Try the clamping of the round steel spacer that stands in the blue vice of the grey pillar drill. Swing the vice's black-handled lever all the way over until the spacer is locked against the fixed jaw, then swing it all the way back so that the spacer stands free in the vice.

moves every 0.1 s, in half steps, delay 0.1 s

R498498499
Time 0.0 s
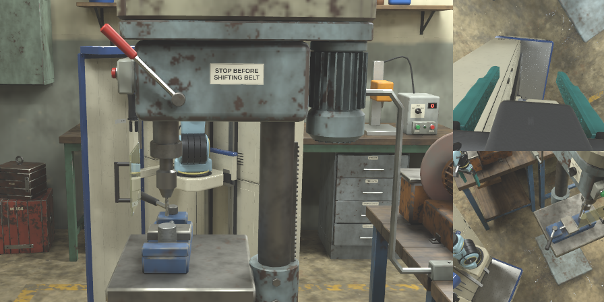C511 R551567772500600499431500427080e475503820

R483502487499500502500
R457510468498500508500
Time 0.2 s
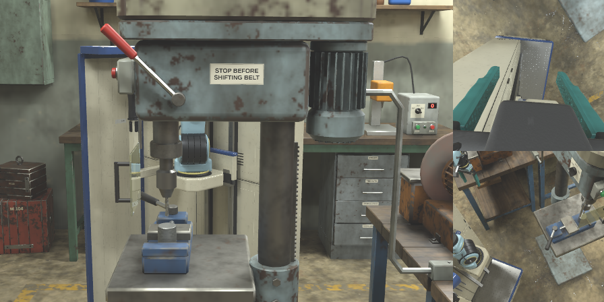C511 R549567771499600499431499427080e475503820

R433516451497502512500
R417518440496502514500
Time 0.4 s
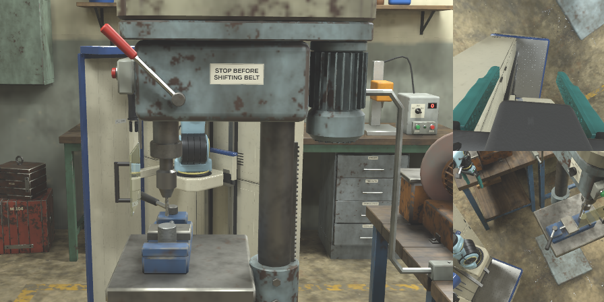C511 R543569765495600498431495428080e475503821

R408522434496500515500
R407522431496500515500
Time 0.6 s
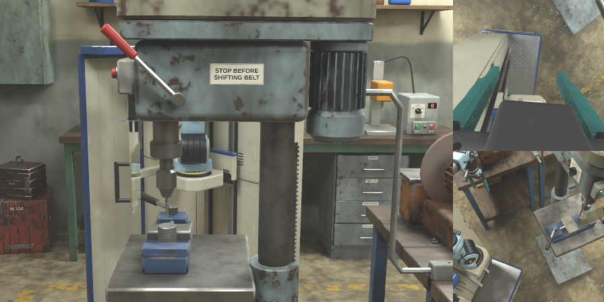C511 R533571758490599497431491428080e474503821

R408522434494502515500
R406524433493502517500
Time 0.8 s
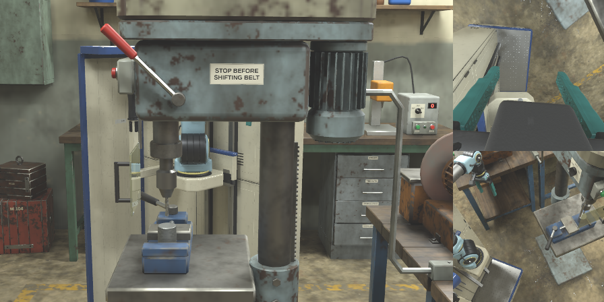C511 R523574751485599496431486429080e474503821

R408524434493500517500
R408526434496500515500
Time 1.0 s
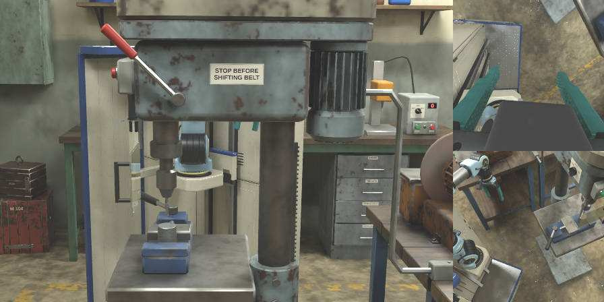C511 R513576744479598494432481429080e474503819

R408526435496502515500
R408528435493502517500
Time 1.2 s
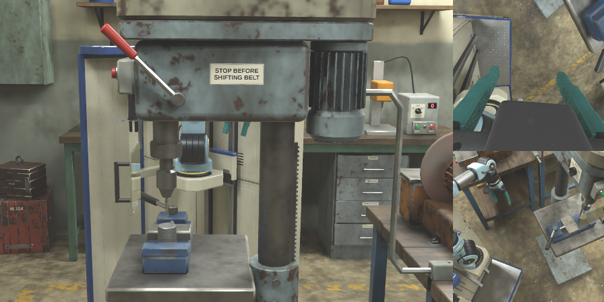C511 R503579737473596493433476430080e474503816

R410528436493500517500
R408532435494500515500
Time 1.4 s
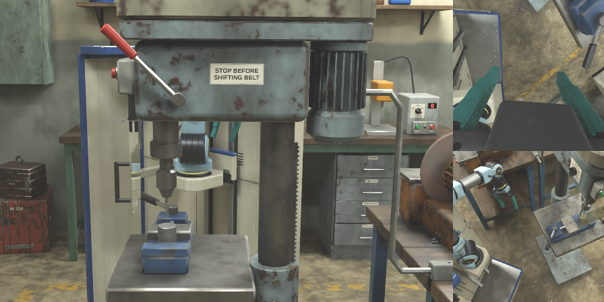C511 R493583730468594491434471431080e474503813

R408532435494502515500
R411534440494502515500
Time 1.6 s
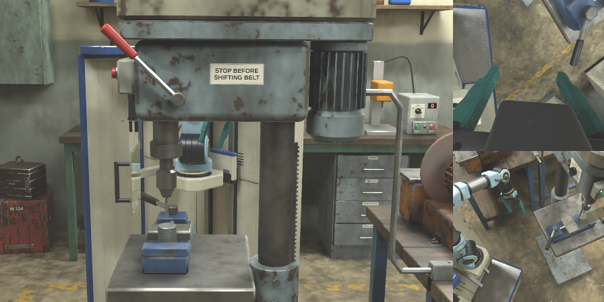C511 R483586723463592490435466432080e473503809

R411538440495500517500
R410542442493500517500
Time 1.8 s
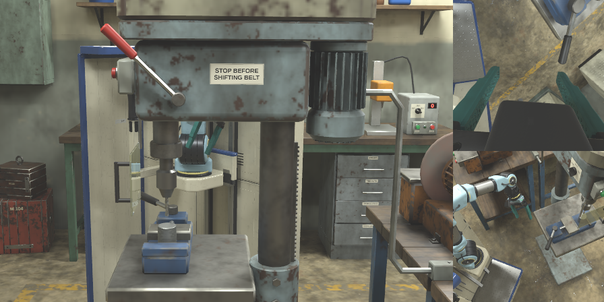C511 R474590717457590488437461432080e472503803

R411548445494502515500
R415552448494502515500
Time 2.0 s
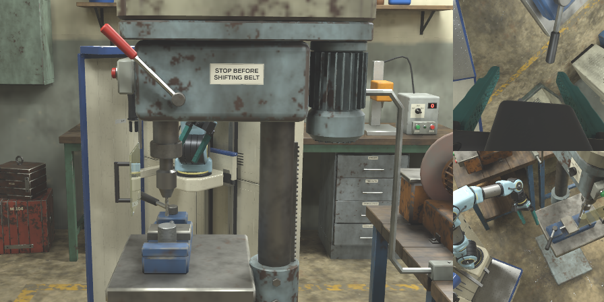C511 R464595711452587487439457433080e471504797

R427552457494500515500
R443550472495500511500
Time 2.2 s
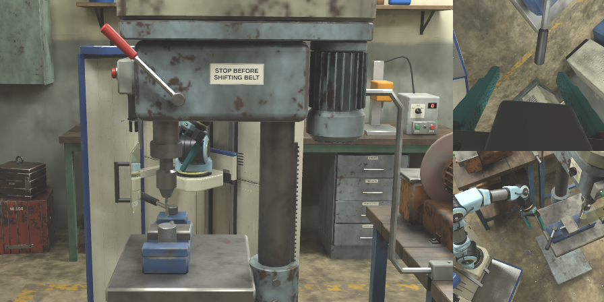C511 R456601706448584486441453434080e469505791

R465534484496500507500
R487514494
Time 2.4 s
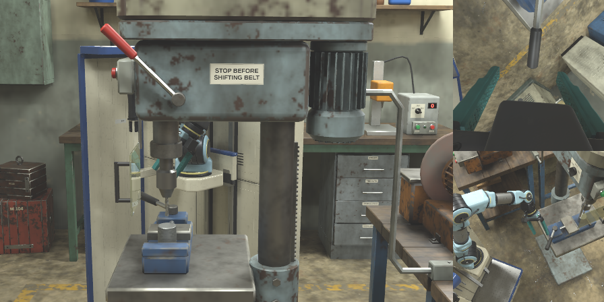C511 R451606704445582485443450435080e468506788

hold
hold
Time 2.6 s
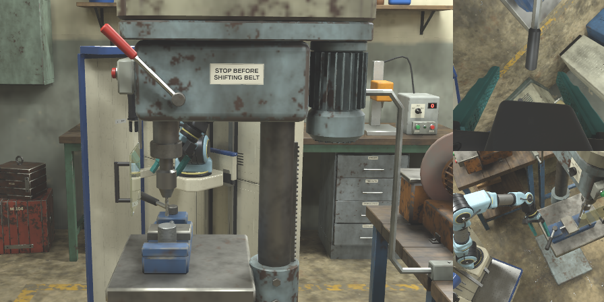C511 R451606704445582485443450435080e468506787

R500500500
hold
R495506496500500500478
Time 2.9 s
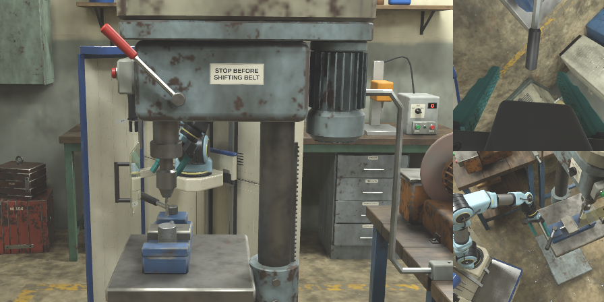C511 R451606704445582485443450435080e468506787

R477536485500498500500e484510467
R460568472
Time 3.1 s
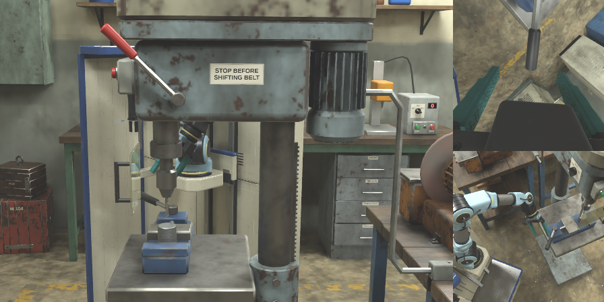C511 R450607703445582485443449435075e467507784

R451582468500498500500
R455578469500498500460
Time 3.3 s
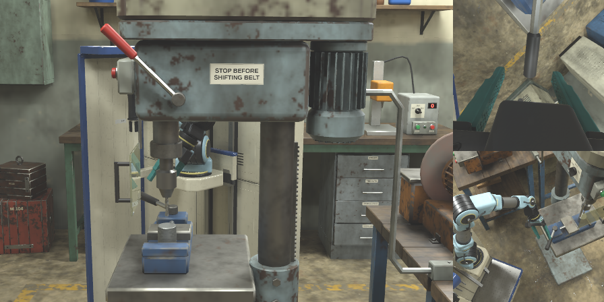C511 R445616700445582485443450435058e464509777

R466556480500498500460
R479532492500498500460
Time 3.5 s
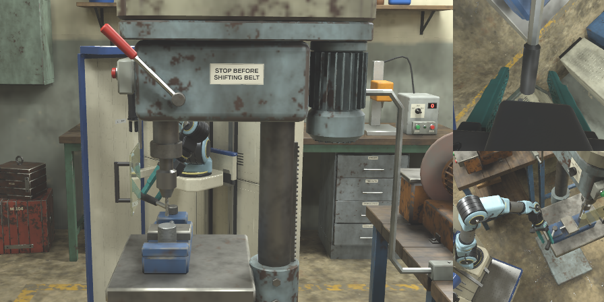C511 R441624697445582485444450434045e462512771

R490512499498500501460
hold
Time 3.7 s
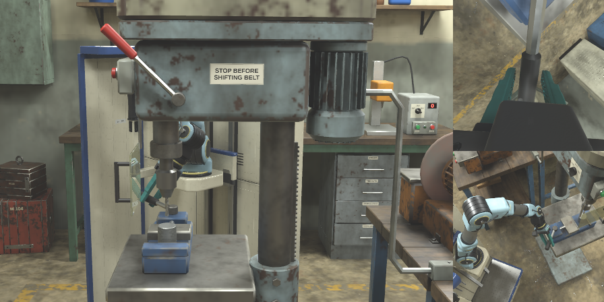C511 R439627696445582484444450434027e462513770

R500500500500500500500
hold
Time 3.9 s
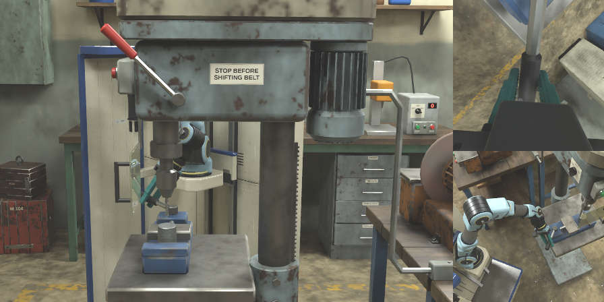C511 R439627696444582484445449434026e462513770

hold
R489500487503484503500
R479500471505470505500
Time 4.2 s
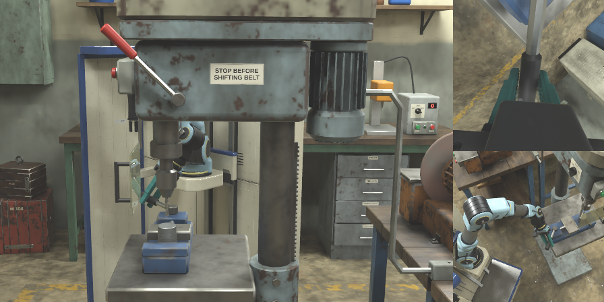C511 R439627696444581483445449433026e462513770

R477500463507462506500
R478500461507464506500
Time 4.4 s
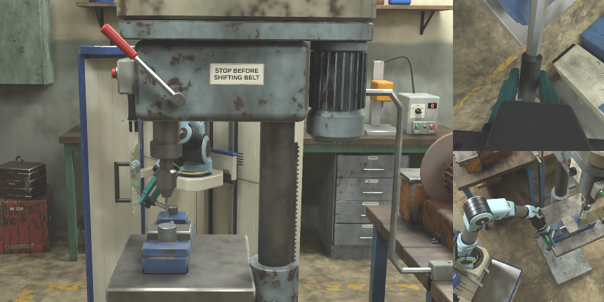C511 R436627692445581478456449426026e461513770

R480500459506464508500
R484498458504464507500
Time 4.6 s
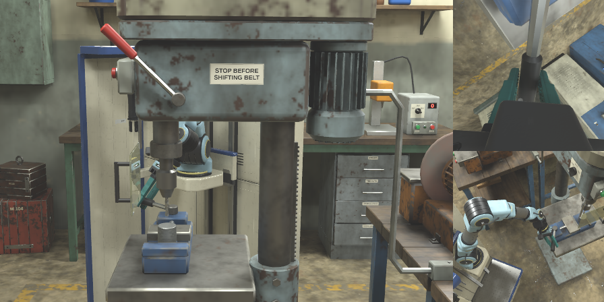C511 R434627688446580472468450419026e460513769

R487498457504464507500
R491498456504464509500
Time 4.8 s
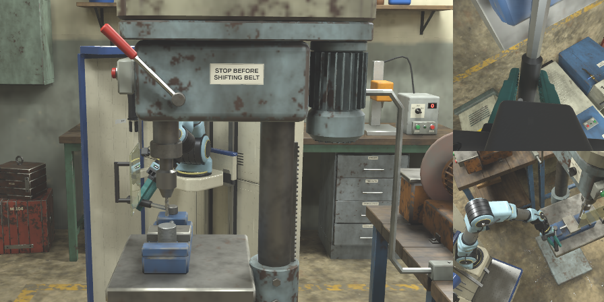C511 R433627684448579466480451415026e459513769

R494498455506464510500
R498498454506462510500
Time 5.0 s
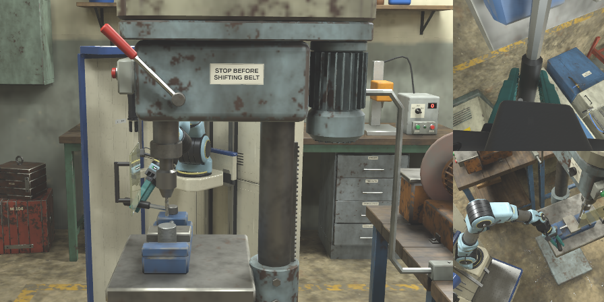C511 R432627680451577461494451413026e458514768

R502498453504462509500
R504498454504464509500e485508488
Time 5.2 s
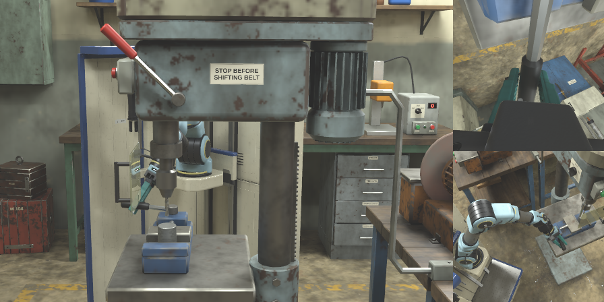C511 R432627675454577455508453412026e457515766

R508498455503464511500e485510488
R512496458501464511500
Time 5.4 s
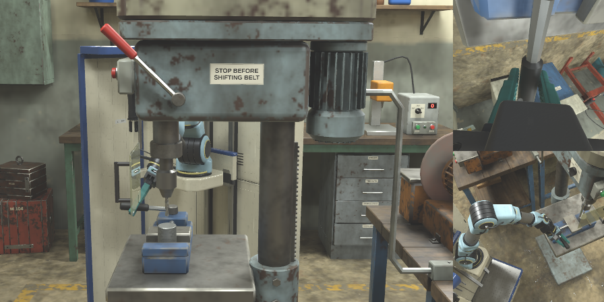C511 R432627670458576450521455413026e455516765

R515496459501464511500
R520496458503462511500
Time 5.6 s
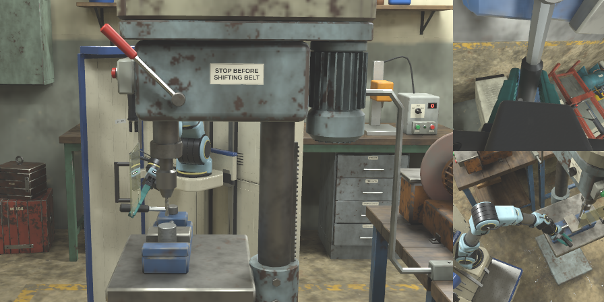C511 R433627666462574445534456417026e454517764

R521496460503464513500
R525496461501464513500
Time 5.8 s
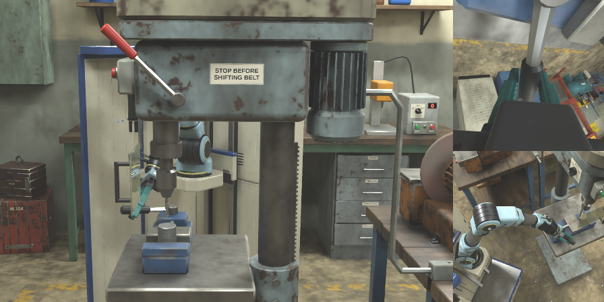C511 R435627662466574441546458422026e454517763

R530494458498460514500
R537494454498456514500
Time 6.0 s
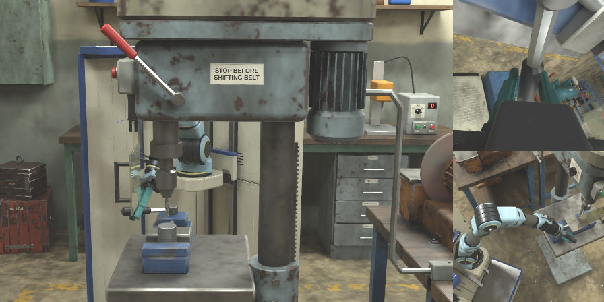C511 R437627660470573438556461427027e453518763

R545494450497454510500
R549494451497456503500
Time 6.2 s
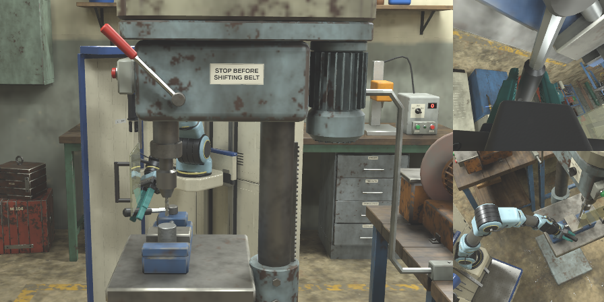C511 R439627657475572435567464434028e452518762

R539494463498470501500
hold
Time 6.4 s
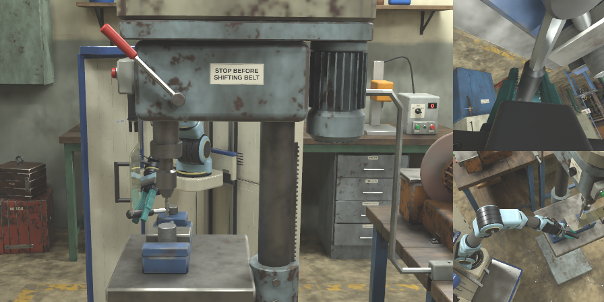C511 R442627653484572432575464444027e450519761

hold
R503492497498508501500
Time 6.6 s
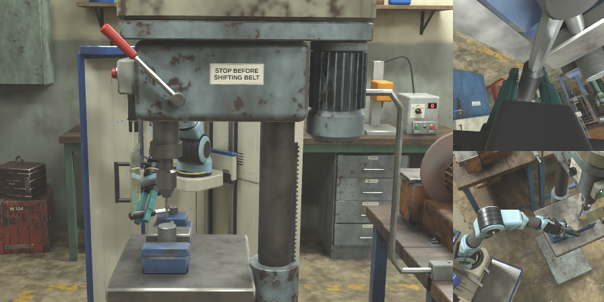C511 R443627653484572432575464445027e450519761

R490492508498524499500
R478492519497532495500
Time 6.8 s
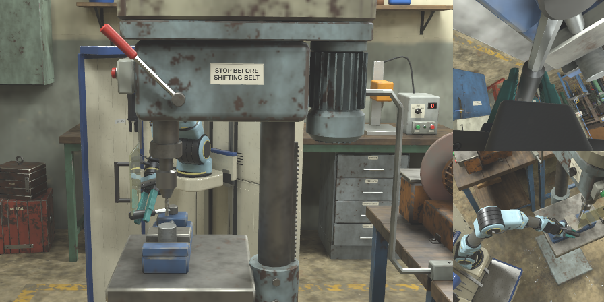C511 R442627654481572433572464441026e453519761

R471494531498536491500
R470494535499538489500
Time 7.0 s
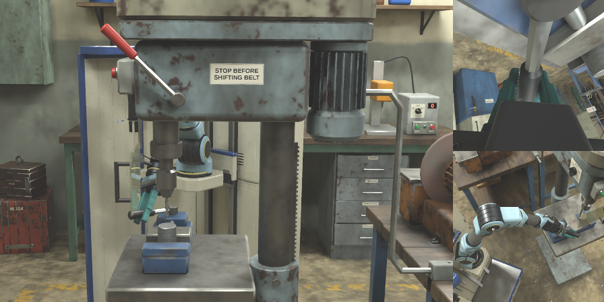C511 R439627657474572436563462432026e454518762

R485492523498532491500
R487492524496532491500e500494508
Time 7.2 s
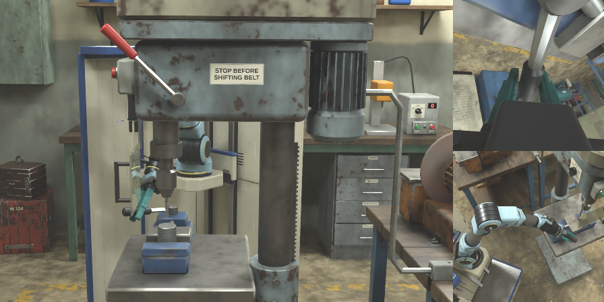C511 R436627661467573440551460424027e455517763

R485494531497532489500
R485494539497534489500
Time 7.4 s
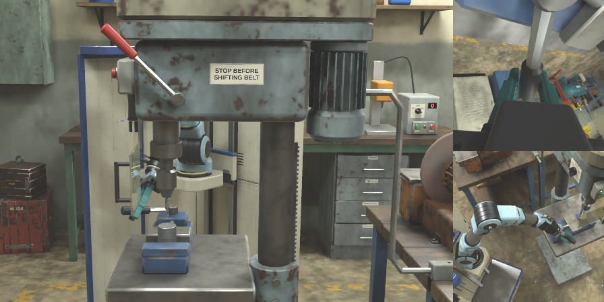C511 R434627664463574444540458419026e455517764

R486494544497538489500
R489494547496538491500
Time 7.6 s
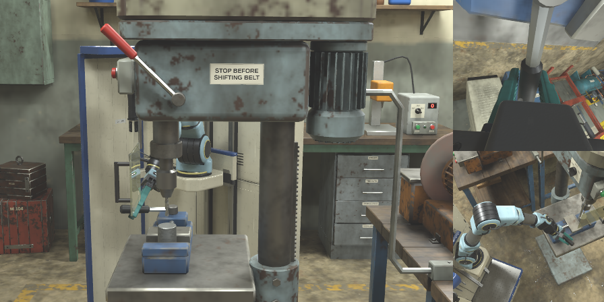C511 R433627668459575448527456415026e456516765

R494494546496538491500
R496494546496536491500
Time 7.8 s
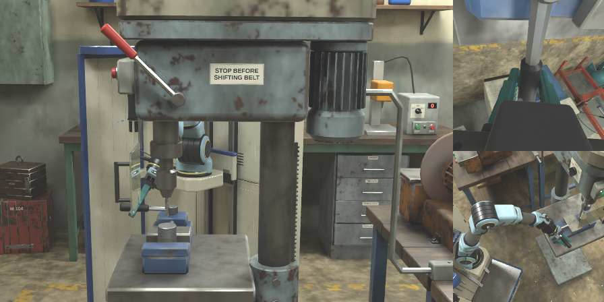C511 R432627672455576453514454412026e457515766

R499496548496536491500
R503496549496538493500
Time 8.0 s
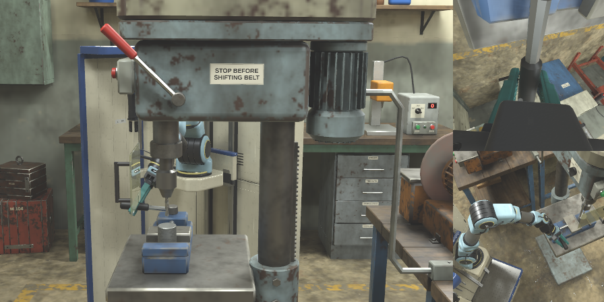C511 R432627677452577458500452412026e458514767

R506496547496538493500
R510496546496536491500
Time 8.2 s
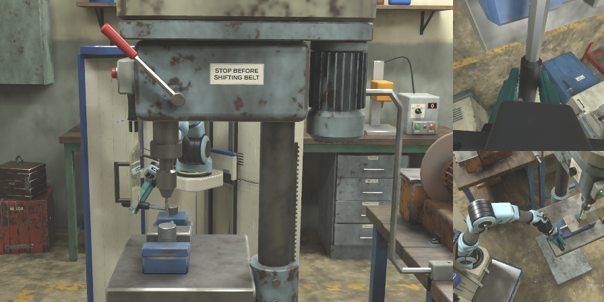C511 R432627681449578464486451414026e459514768

R513496545496536493500
R517496544496536493500
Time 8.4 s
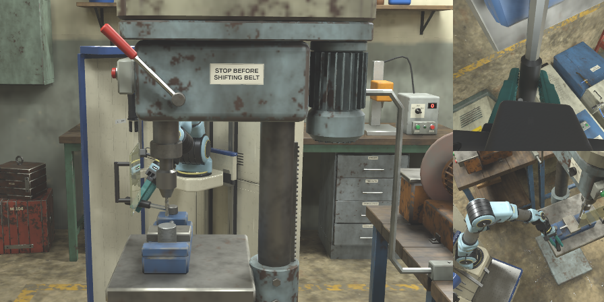C511 R433627686447579469473450417026e460513769

R519496543496536493500
R524496542496536493500
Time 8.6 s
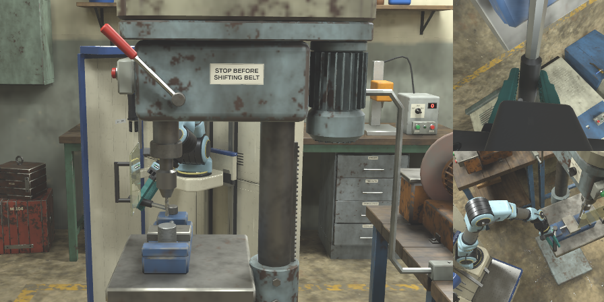C511 R435627690446580475461450423026e461513769

R525498538496536493500
R521498531497528495500
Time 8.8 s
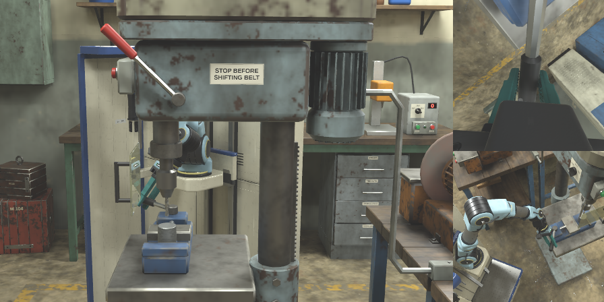C511 R437627694445581481450449430026e463513770

R517498521499520498500
R511498513500510500500
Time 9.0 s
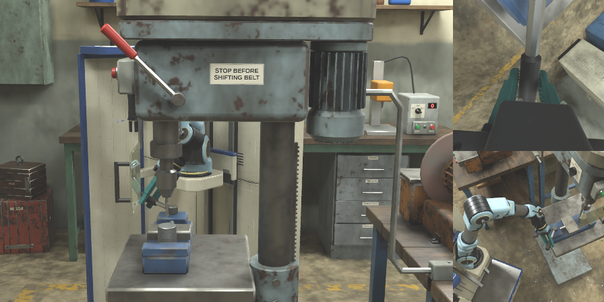C511 R439627696444582485443449436026e463513769

hold
hold
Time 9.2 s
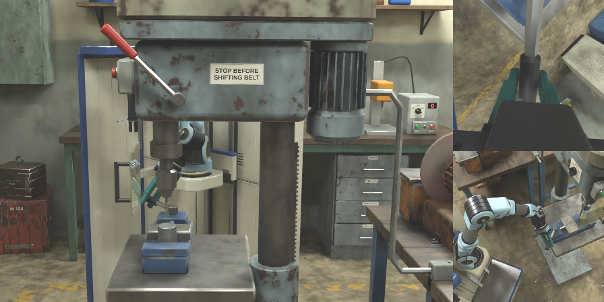C511 R439627696444581486442449436026e463513769

R511496513501506498540
R513492514501506498540
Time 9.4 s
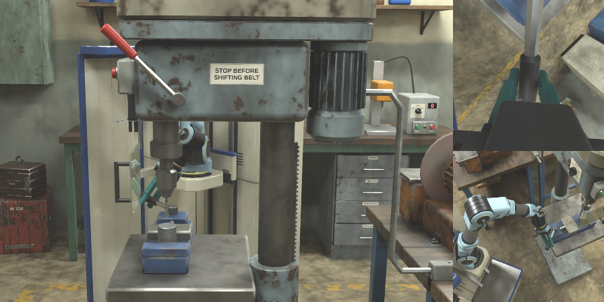C511 R439627696444582486441449437030e463513769

R513488512500504500540
R513484506500502500540
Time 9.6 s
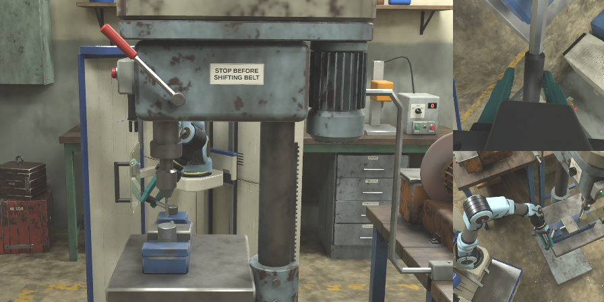C511 R441626698444582487441449437048e464512770

R528458505500500500532
R547426509
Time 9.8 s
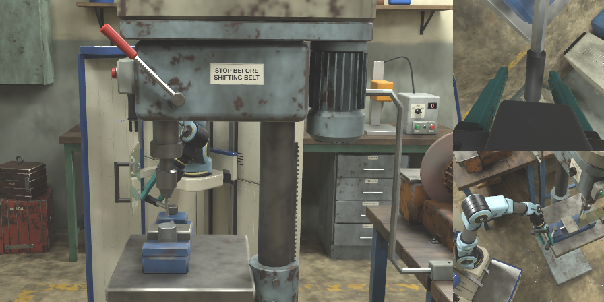C511 R443622698444582487441449437066e465511773

R558412514
R560414514
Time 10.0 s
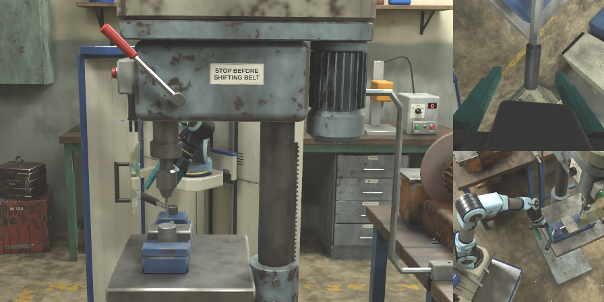C511 R450613700444582487441449437080e467509779

R558414514
R555420513
